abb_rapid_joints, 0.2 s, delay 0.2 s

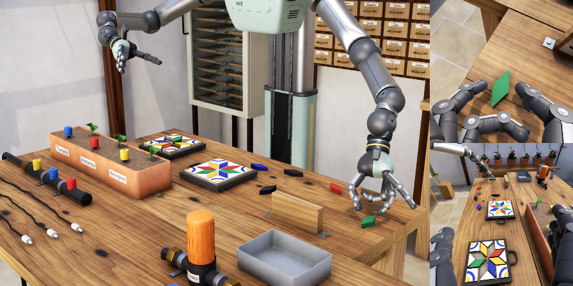R joints 40 50 -35 90 -65 33 119, 552 -140 317, 6 95 -32, 100 -4 7, 126, tips 0 -75 145, 23 74 147, 0 74 147, -23 74 147. L joints 8 49 16 44 -37 -17 129, 511 777 48, 58 26 -77, 41 -91 -1, 37, tips 0 28 145, 23 -103 128, 0 -26 147, -23 22 98. Torso joints 861. Base. Camera 1635 1422 646, -64 -70 -32, -73 68 -2
T_ROB_R: MoveAbsJ [39.7,50.3,-35.4,90.1,-65.3,33.3,119.0], vmax, fine, tool0;
T_ROB_R: g_MoveTo 126.1;
T_ROB_R: Set_thumb [0.0,-75.3,145.1];
T_ROB_R: Set_index [23.0,73.6,146.7];
T_ROB_R: Set_middle [0.0,73.6,146.7];
T_ROB_R: Set_ring [-23.0,73.6,146.7];
T_ROB_L: MoveAbsJ [8.2,48.9,16.3,44.1,-37.0,-17.5,128.5], vmax, fine, tool0;
T_ROB_L: g_MoveTo 36.7;
T_ROB_L: Set_thumb [0.0,27.9,144.9];
T_ROB_L: Set_index [23.0,-103.3,128.1];
T_ROB_L: Set_middle [0.0,-26.4,146.7];
T_ROB_L: Set_ring [-23.0,21.5,97.6];
Set_torso [861.3];
Set_base [0.0,0.0,0.0];

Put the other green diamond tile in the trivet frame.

T_ROB_L: MoveAbsJ [11.6,47.8,14.0,38.0,-34.9,-14.8,124.9], vmax, fine, tool0;
T_ROB_L: g_MoveTo 35.9;
T_ROB_L: Set_thumb [0.0,27.4,144.7];
T_ROB_L: Set_index [23.0,-103.1,128.6];
T_ROB_L: Set_middle [0.0,-25.8,146.6];
T_ROB_L: Set_ring [-23.0,21.6,97.8];
Set_base [-0.1,0.1,0.0];
